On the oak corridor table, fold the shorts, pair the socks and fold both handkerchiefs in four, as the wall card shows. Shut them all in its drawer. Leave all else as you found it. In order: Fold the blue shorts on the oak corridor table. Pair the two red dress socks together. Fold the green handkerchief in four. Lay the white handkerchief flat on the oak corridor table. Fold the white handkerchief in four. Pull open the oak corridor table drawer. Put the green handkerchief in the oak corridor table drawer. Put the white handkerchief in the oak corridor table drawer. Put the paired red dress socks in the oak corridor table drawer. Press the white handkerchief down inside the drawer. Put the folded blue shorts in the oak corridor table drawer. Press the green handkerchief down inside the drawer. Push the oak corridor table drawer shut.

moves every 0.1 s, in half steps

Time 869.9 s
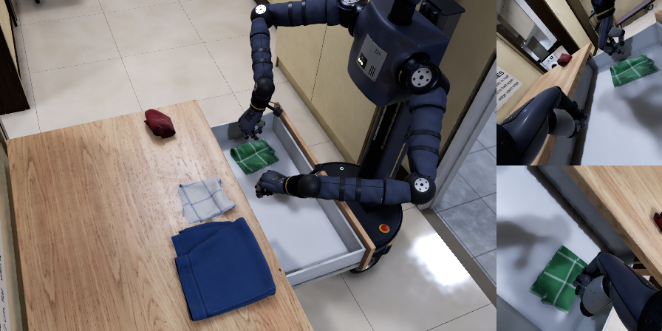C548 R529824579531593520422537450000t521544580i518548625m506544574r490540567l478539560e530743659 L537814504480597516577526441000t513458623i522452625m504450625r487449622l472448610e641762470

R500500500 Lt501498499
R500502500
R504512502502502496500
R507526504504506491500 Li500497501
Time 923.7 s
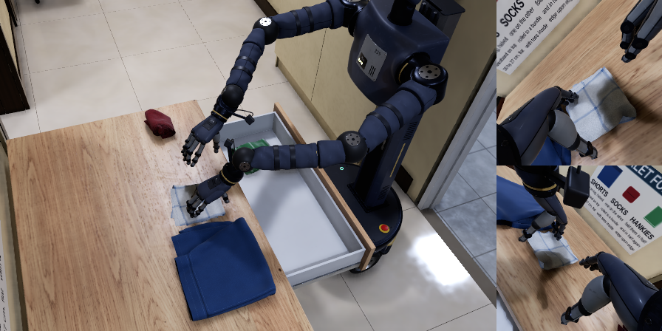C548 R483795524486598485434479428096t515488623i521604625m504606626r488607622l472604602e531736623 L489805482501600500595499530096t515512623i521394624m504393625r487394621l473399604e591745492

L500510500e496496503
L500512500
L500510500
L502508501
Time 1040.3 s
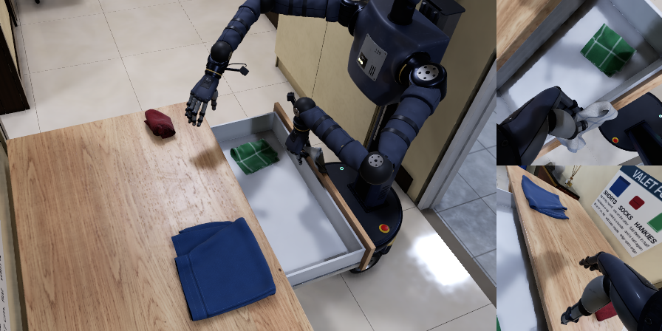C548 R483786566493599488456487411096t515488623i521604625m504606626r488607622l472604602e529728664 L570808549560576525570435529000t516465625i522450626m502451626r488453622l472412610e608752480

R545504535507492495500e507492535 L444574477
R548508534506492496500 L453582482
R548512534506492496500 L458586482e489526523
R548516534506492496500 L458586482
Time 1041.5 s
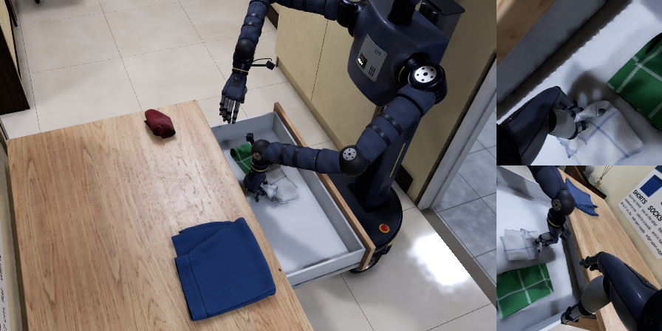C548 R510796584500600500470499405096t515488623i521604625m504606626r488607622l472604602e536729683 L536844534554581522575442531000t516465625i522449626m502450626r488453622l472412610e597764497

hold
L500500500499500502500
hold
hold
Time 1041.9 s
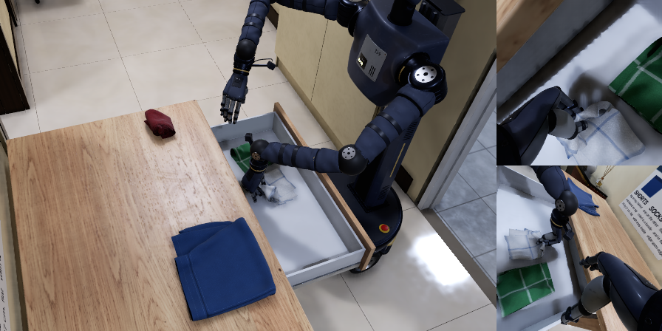C548 R510796584500600500470500405096t515488623i521604625m504606626r488607622l472604602e536729683 L535844534553582522576443531000t516465625i522449626m502450626r488453622l472412610e597764498

hold
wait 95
L500496500
L500494500t503471487i497516493m503506496r499498500l500502500
L501494498t501487495i499499499m502497498r499491500l500510501e498490495
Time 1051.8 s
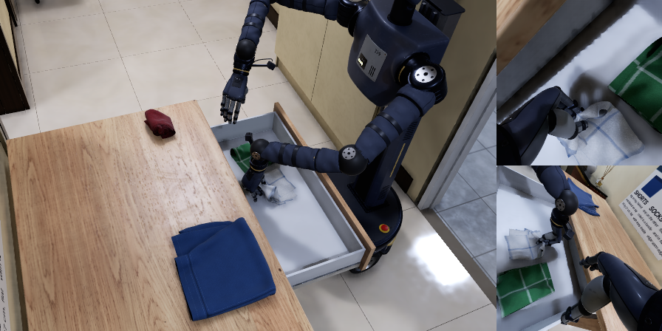C548 R510796584500600500470500405096t515488623i521604625m504606626r488607622l472604602e536729683 L535844534553582522576443531000t517465625i525450626m503449626r487452622l472414610e597764497

L499494497t499504499i499488500m500484501r498481502l501513500
L491492491497500505500t498508499i498486500m500488499r499485500l502517498
L483492485496500513500t498512501i498486499m501487499r500493500l501509497
L483488480492500521500t499507501i499493500m501495499r501496499l500503499
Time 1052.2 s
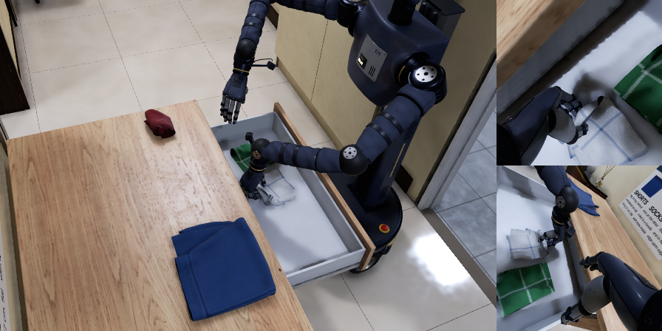C548 R510796584500600500470500405096t515488623i521604625m504606626r488607622l472604602e536729683 L532842532548586520579448532023t515472624i522434625m504434625r486436622l473432609e597762496

L485482481490500526500l499499500
L494472484490508529500
L505464485492516525500t501499500i500501500m500501500
L510454485493520523500
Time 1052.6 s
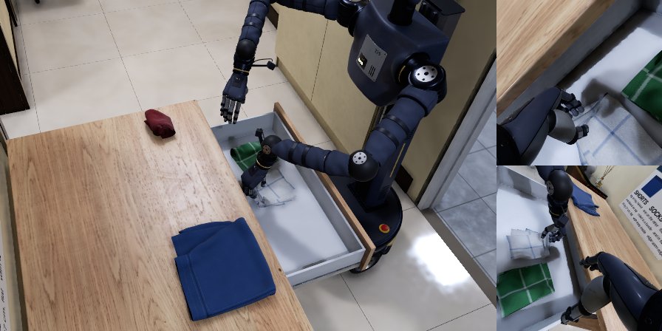C548 R510796584500600500470500405096t515488623i521604625m504606626r488607622l472604602e536729683 L531836528531594511590467529025t515473625i521433626m504433625r487434622l472431609e602759488

L511450483493520523500
L511454481493520523500
L514462480496522522500e539476461
L517468479498524517500
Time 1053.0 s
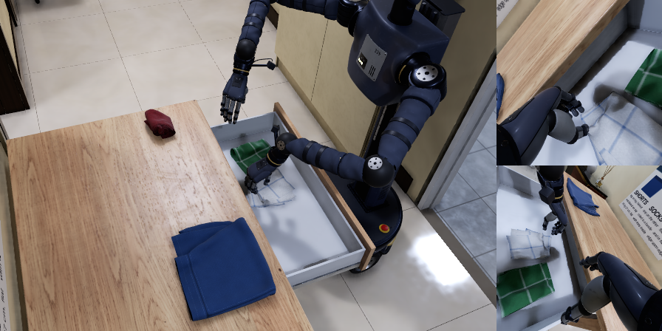C548 R510796584500600500470500405096t515488623i521604625m504606626r488607622l472604602e536729683 L533827523516599503598484515024t515473624i521434626m504434625r487434622l472431609e611755479

L519472476500526513500
L524476474503528512500
L527476473503530512500
L531478473500530513500
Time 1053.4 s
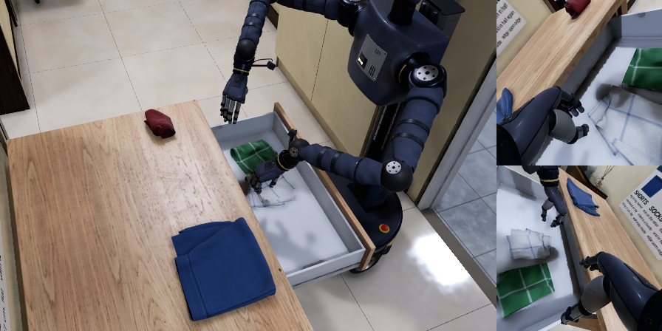C548 R510796584500600500470500405096t515488623i521604625m504606626r488607622l472604602e536729683 L537821518506600501600494494024t515473624i521434626m504434625r487434622l472431609e621750471

L535480470502528514500
L539484470503528512500
L540486468501528512500
L539490470501526512500
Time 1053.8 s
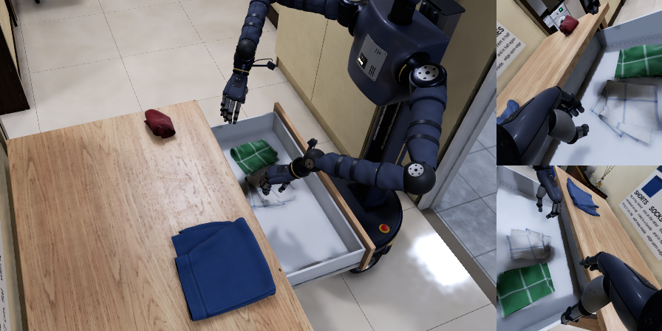C548 R510796584500600500470500405096t515488623i521604625m504606626r488607622l472604602e536729683 L545818511497600501596503473024t515473624i521434626m504434625r487434622l472431609e633745465

L536494473502522510500
L528498480501518507500
L519500485502512505500
L509500491
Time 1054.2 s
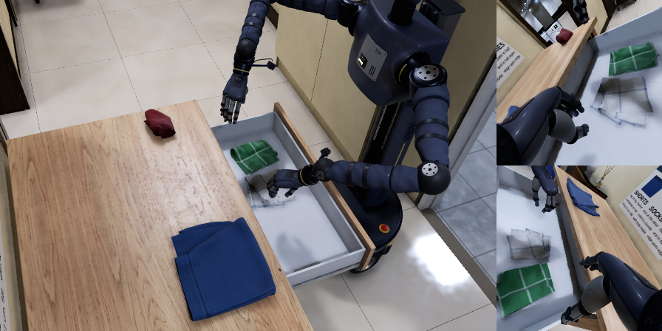C548 R510796584500600500470500405096t515488623i521604625m504606626r488607622l472604602e536729683 L550817507492600503592509462024t515473624i521434626m504434625r487434622l472431609e642741463

L504500497
hold
hold
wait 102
R506506487498502499500t500504501i500499500m500499499r500499500l500499501 L504502502502506501500t500498500i500502500m500501500r500502500l500502500
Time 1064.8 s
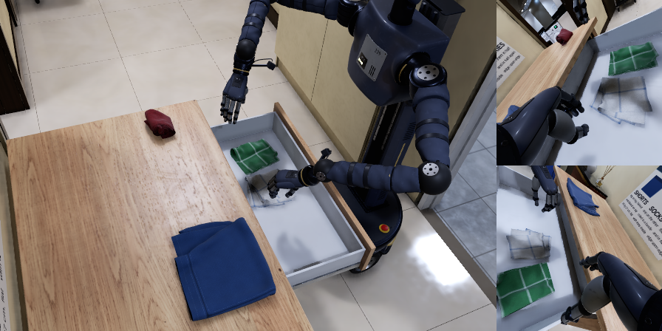C548 R510796584500600500470500405096t515488623i521604625m504606626r488607622l472604602e536729683 L550817507492600503592509462024t515473624i521434626m504434625r487434622l472431609e642741463

R513512473496504500500t500515502i500490501m500490500r500490500l500493504 L505504503503512504500t500495500i500505500m500504500r500505500l500505500
R517518460492506503500t500517501i500489500m500488500r500488500l500491505e490510475 L507508504504516506500
R520520454491506505500t500513500i500491499m500488500r500489500l500491504 L508512506505520507500t500497499i500502499m499500500
R522522451491506505500t500510500i500492499m500488500r500489500l500490504 L508512506505522507500t500491497i500505498m500502499
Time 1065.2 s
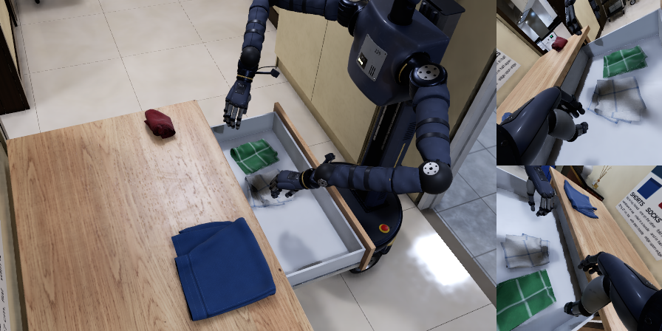C548 R514800576498600495467495406074t515504624i521592625m504594625r488595622l472596607e534732678 L552819508489599507587513452015t515468624i521438625m504437625r487438622l472436609e642740462

R522522451491508505500t500514500i500488500m500488500r500488500l500491502 L508510506505520507500t500498499i500502499m500501500
R521524452491508505500t500514500i500487500m500488500r500488500l500486501 L508512506505520507500t500495499i500504500m500502500
R521524452489506504500t500512500i500488500m500488500r500488500l500487500 L507512508505522507500t501492498i499505499m500502500
R519524452489506504500t500509500i500488500m500488500r500488500l500488500 L507514508505522507500t501490497m500502499
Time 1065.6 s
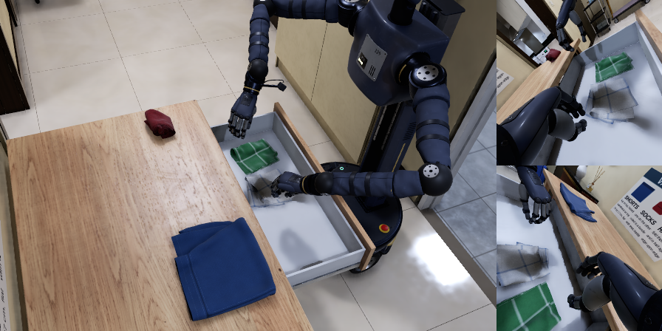C548 R518805566495599489462488408044t515519624i521577625m504579625r488580622l472579609e533740671 L553822510485598513578520440005t516461622i521443624m504439625r487438622l472436609e644743463

R519524452491508505500t500508500i500488500m500488500r500488500l500487500 L507512508505522507500t499507502i500496501m500500501
R519526452491508505500t500509500i500488500m500488500r500488500l500488500 L505512507506520510500m500499501
R519526452491506505500t500502500i500498500m500499500r500493500l500495500 L504512506506520510500
R519526452491506505500t501513496i500493498m500496498r500493500l501496500 L505514509505522507500
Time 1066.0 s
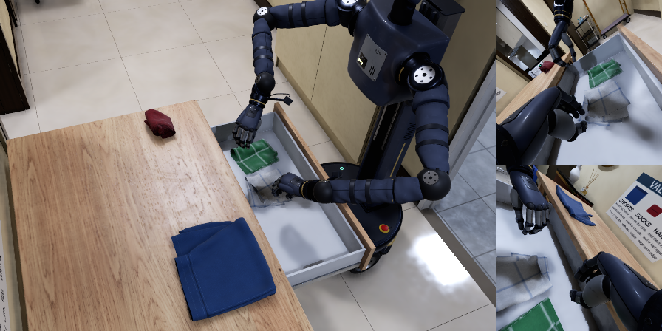C548 R522810555491598483458481411022t515528625i521564625m504566626r488566622l472566609e534751664 L554824512482596520567527430013t515467624i521440625m504439625r487438622l472436609e646750465

R519526452491506505500t500504500i500497500m500496500e509546462 L503514508505522507500e491522509
R517528451495506502500t501509497i500494498m500495499e509538455 L503514508505516507500
R517526446497502501500t501516494i500490497m500494498e508532451 L503514508505512504500
R517526442497500501500t500499500i500501500m499500500e509528444 L501512512505510503500
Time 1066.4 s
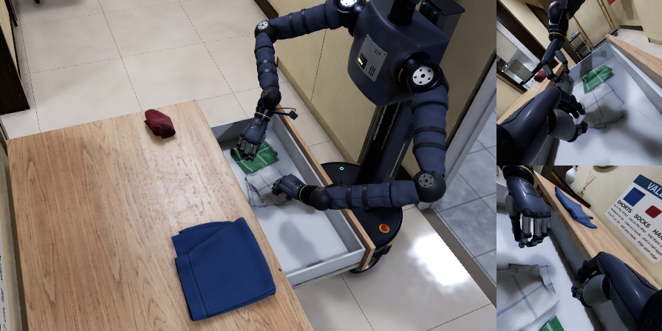C548 R525816544489597479455476414005t516540621i521558623m504561624r488562622l473564609e536759654 L555827514481595526556533424014t515468624i521439625m504439625r487438622l472436609e644755467

R517524437t500504499i500498500m500499500 L500512513505510503500
R515526436t499489504i500505502m500501501 L501514512504508502500
R514526435t500500501i500500501 L500512513505508503500
R512526439t499492502i500504501m500502501 L500514513505510503500
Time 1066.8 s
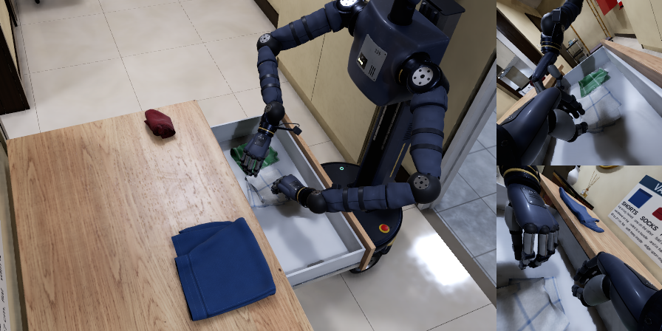C548 R528821530489597478455476414009t516536623i521560625m504561624r488562622l473564609e538764640 L555830517481593531550537422014t515468624i521439625m504439625r487438622l472436609e643758469

R512528444i500502501m500500501 L498514513505510504500
R508530453 L499516511505508504500
R507534463t500498501e517512457 L500520509504508502500
R505536476t500500501 L499522506504508502500
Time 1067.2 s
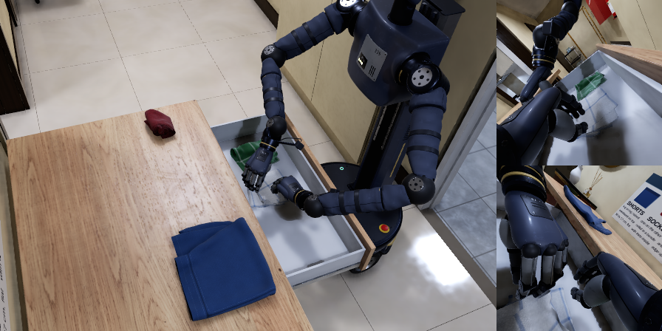C548 R530828519489597478455476414015t515532624i521562626m504561625r488562622l473564609e542768629 L555833519481591536544540420014t515468624i521439625m504439625r487438622l472436609e640763471

R503538486 L499524502504508502500
R501542494 L499528502
R501542498 L500532500
R499536502 L500528500
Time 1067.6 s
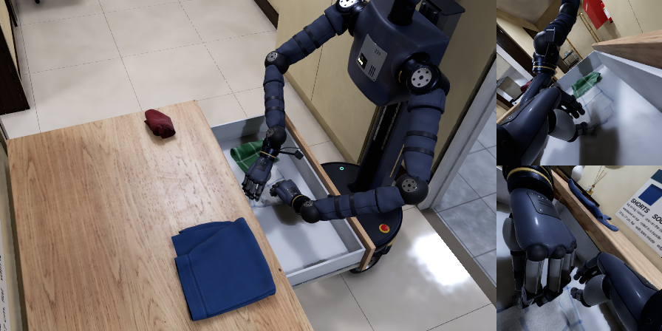C548 R531837517489597478455476414014t515532625i521562626m504561625r488562622l473564609e546772626 L555839519481591538540542419014t515468624i521439625m504439625r487438622l472436609e638767474

R500524500 L500522500
R500512500
hold
hold
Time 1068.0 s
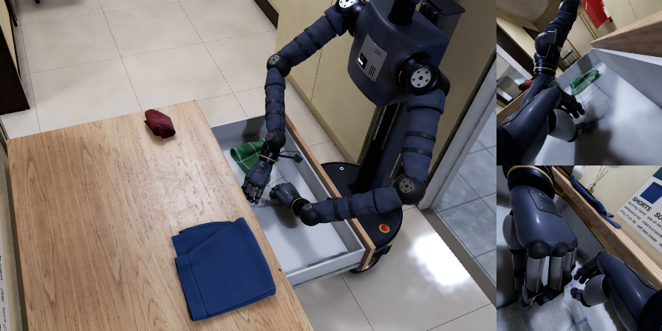C548 R531840517489597478456475414014t515532625i521562626m504561625r488562622l473564609e548774625 L555842519481591538540542419014t515468624i521439625m504439625r487438622l472436609e637769475

hold
R502508501 L500508504
R501516503 L499516511
R501518503 L500516509
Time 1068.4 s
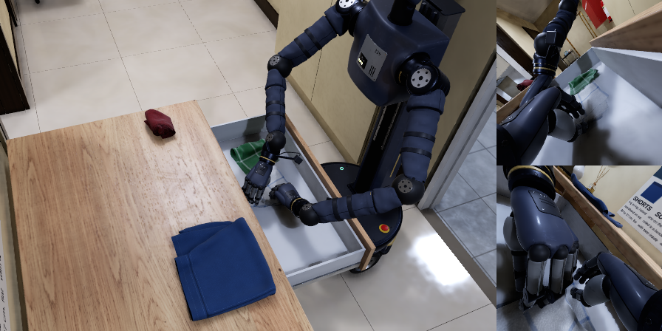C548 R531842518489597478456476414014t515532625i521562626m504561625r488562622l473564609e548775625 L555844521481591538540542419014t515468624i521439625m504439625r487438622l472436609e637770476

R499518502 L501514503
R500516500 L500510500
R501512498
R500508500
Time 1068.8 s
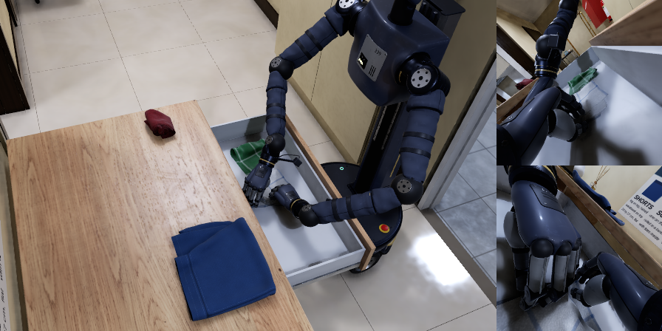C548 R531845518489597478456475414014t515533625i521562626m504561625r488562622l473564609e550776625 L555845521481591538541542419012t515466624i521439625m504439625r487438622l472436609e636771477

hold
hold
R496502498 Lt500502501
R492502498t500499500
R487502498 Lt501503501
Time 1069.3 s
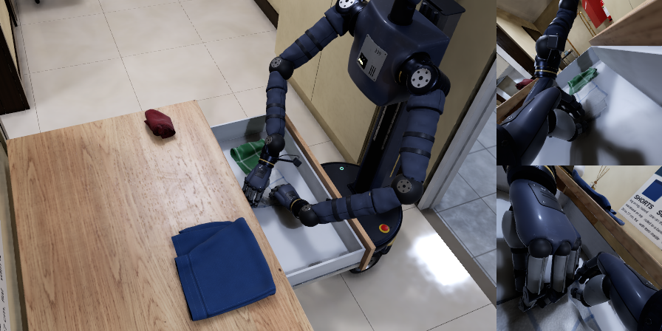C548 R530845517489597478455476414014t515533624i521562626m504561625r488562622l473564609e550776624 L555845521481591538541542419012t515466624i521439625m504439625r487438622l472436609e636771477

R487502498
R487502498t500498500 Lt501504501
R489502499
R489502499
